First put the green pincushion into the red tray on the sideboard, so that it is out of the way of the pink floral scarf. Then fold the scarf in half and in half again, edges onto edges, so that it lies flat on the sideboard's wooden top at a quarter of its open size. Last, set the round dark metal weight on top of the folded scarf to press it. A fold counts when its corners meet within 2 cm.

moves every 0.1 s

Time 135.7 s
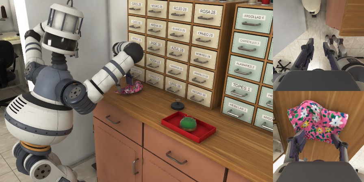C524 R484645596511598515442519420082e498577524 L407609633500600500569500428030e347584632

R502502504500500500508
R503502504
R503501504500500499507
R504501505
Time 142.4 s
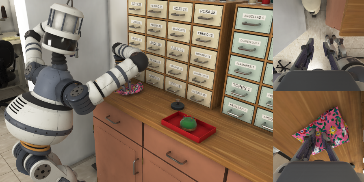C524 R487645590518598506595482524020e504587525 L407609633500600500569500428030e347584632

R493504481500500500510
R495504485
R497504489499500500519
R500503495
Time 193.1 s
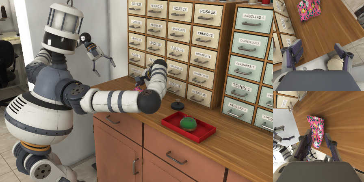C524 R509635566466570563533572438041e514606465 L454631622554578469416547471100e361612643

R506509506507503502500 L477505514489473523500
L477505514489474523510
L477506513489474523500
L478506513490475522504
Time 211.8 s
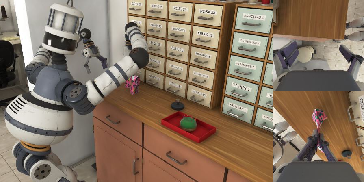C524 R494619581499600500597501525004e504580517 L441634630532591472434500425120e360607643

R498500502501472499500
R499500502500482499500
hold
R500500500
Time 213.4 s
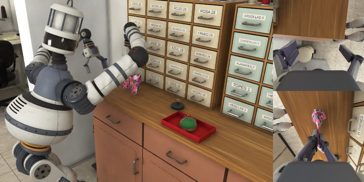C524 R493619582500600500587500550004e503579518 L441634630532591472434500425120e360607643

R503500506502499497500
R506500513504499493500
R508500519506498490500
R510500522507498488500
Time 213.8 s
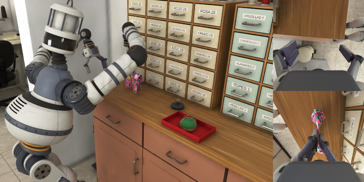C524 R495619587509599505585490551004e502578519 L441634630532591472434500425120e360607643

R511500523508498488500
R510500523508499487500
R507503521510499484500
R502507517511499481500e498496498
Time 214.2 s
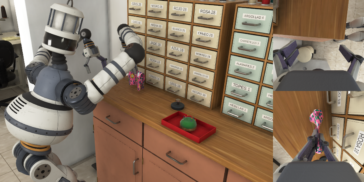C524 R499620596527595517581468550004e500576521 L441634630532591472434500425120e360607643

R495511505511499482500
R489513495510499485500
R486514488508499488500
R485514487507500490500
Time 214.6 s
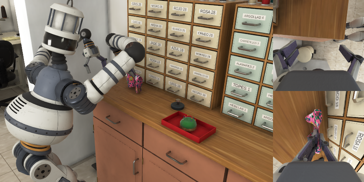C524 R495625594545585529572447545004e500574518 L441634630532591472434500425120e360607643

R486515487505500492500
R485515488504500493500
R486515488504500493500e497499503
R485515488504500493500
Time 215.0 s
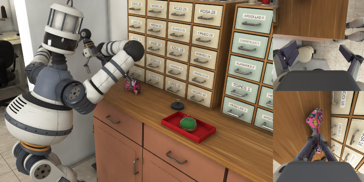C524 R489631589553577535565436541004e499572517 L441634630532591472434500425120e360607643

R486515488503500495500
R486515487501500497500
R486516487
R485516487
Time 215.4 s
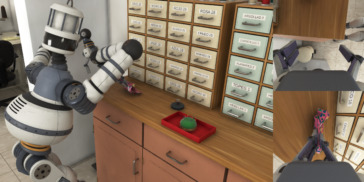C524 R484637584556574536563433540004e497572519 L441634630532591472434500425120e360607643

R485516487
R485515487e497503509
R487513489
R489510490
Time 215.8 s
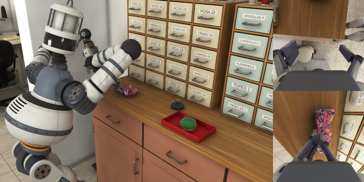C524 R478642579556574536563433540004e496572522 L441634630532591472434500425120e360607643

R493506494
hold
hold
hold
R501499500500500500522
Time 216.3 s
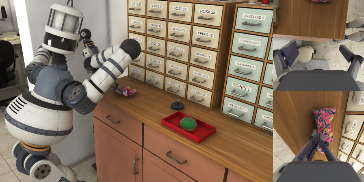C524 R477643578556575536563433540004e495572523 L441634630532591472434500425120e360607643

R501497500
hold
R499498500
R497497498
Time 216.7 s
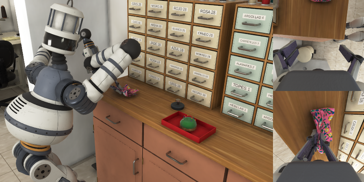C524 R477642578556575536563433540015e495572522 L441634630532591472434500425120e360607643

R494495496
R491493495
R489492494e499501503
R488490493e502506505
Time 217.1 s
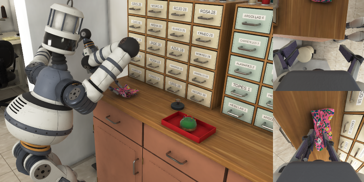C524 R474640576556574536563433540026e494570522 L441634630532591472434500425120e360607643

R488489493e501503503
R488488492
R487487492
R488487493
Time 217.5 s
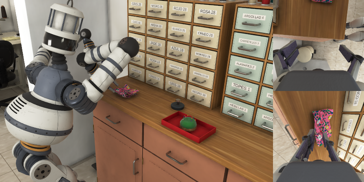C524 R469635573556574536563433540026e493570522 L441634630532591472434500425120e360607643

R490490494
R494494497
hold
hold
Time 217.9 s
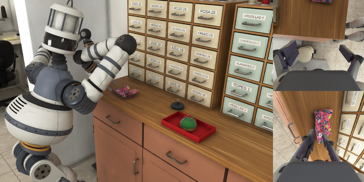C524 R467632572556574536563433540026e491567522 L441634630532591472434500425120e360607643

hold
R507497500500498506500
R514495499499496512500
R526492498498493522500
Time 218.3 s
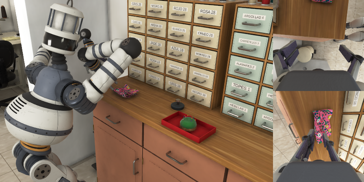C524 R470631571547580537568440543026e496570517 L441634630532591472434500425120e360607643

R534492498497490529497e553546437
R542496497498489533500
R546503495498489532500
R548509494498490530500
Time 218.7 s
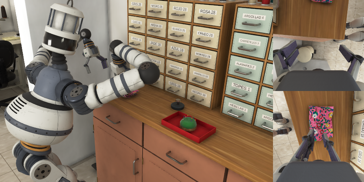C524 R486630570504593537579475556023e514588493 L441634630532591472434500425120e360607643

R546511494498490528494
R538511495498492522500
R527508496499494516500
R514504498499497508500
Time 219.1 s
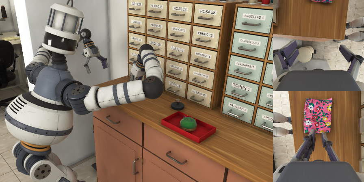C524 R499634569473591533577500564020e518600485 L441634630532591472434500425120e360607643

hold
hold
R499501501500500499500
hold
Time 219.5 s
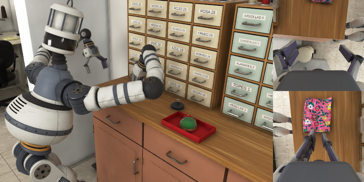C524 R500634569473590533577500564020e518601485 L441634630532591472434500425120e360607643

R498501503498500496496
R496502506494501491500e499491517
R491504512489501483489e497483532
R488507518485501477500e492476550
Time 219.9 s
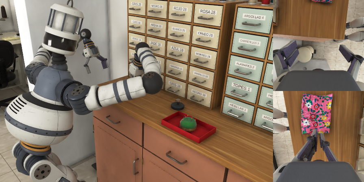C524 R498636572487596524577495564008e517598491 L441634630532591472434500425120e360607643

R487507519485501475500
R489509515487502480500
R492509509492501487500
R495511504
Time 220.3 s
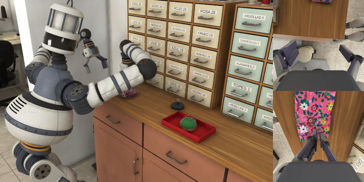C524 R494639577511599509576486564008e512590508 L441634630532591472434500425120e360607643

R495512501499500498503
R496510499500500500503
R497507498500500500503
R497506498500500500503
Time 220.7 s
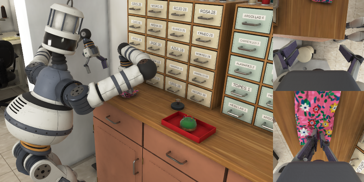C524 R492642577512599509575485564008e512590510 L441634630532591472434500425120e360607643

R497506497500500500503
R497506498500500501495
R498504498500500501497
hold
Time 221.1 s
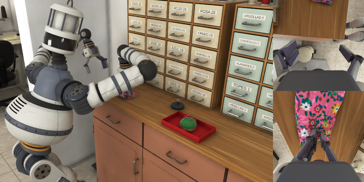C524 R491644576511599509576486564011e513591509 L441634630532591472434500425120e360607643

hold
hold
R500500500
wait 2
R500502500497500504500
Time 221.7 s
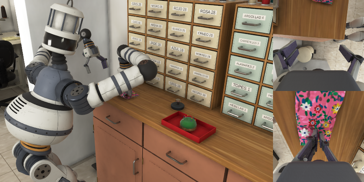C524 R491644576511599509576486564005e513591509 L441634630532591472434500425120e360607643

R501503501494500508500
R502505501492500510500e501510510
R502504501492500510500e501510509
R501503501495500507500e501508506
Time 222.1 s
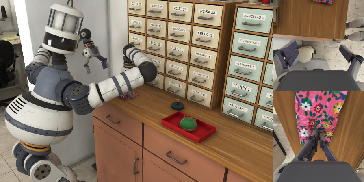C524 R492646576498600498576503565005e513594512 L441634630532591472434500425120e360607643

hold
hold
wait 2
R500500500500501500508
R500501500
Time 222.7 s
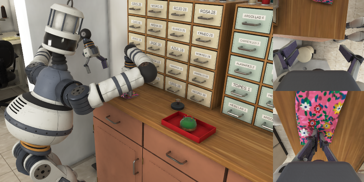C524 R492646576497600498576504564005e513595513 L441634630532591472434500425120e360607643

hold
hold
hold
hold
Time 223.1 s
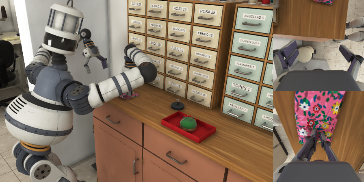C524 R492646576497600498577504564012e513595513 L441634630532591472434500425120e360607643

R499501499500499500509
R497500498
R496501496499500500509
R496500496
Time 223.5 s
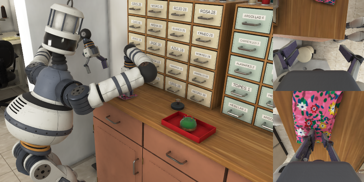C524 R491646576497600498576504564029e513594513 L441634630532591472434500425120e360607643

R495501496500500500509
R495500496500500500500
R495500496500500500509
R496501496
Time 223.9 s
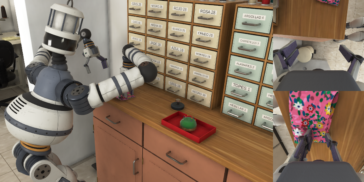C524 R490646574497600498577504564048e513594512 L441634630532591472434500425120e360607643

R496501497500500500508
R496501497
R495501496500500500508
R495501496
